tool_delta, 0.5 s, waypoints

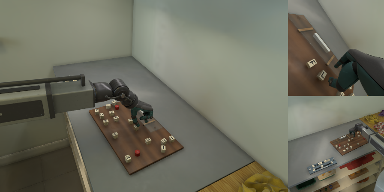R 29 593 701, 12 98 -15, 77 0 63, 15, tips 15 23 122, 15 71 123, 6 37 87, -9 31 78, -18 32 70. Base. Camera 654, 3 54 84, 100 -6 0

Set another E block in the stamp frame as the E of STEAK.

R378524523499494494501t500500501i500500500m500500500r500500499l500500500 B500500500
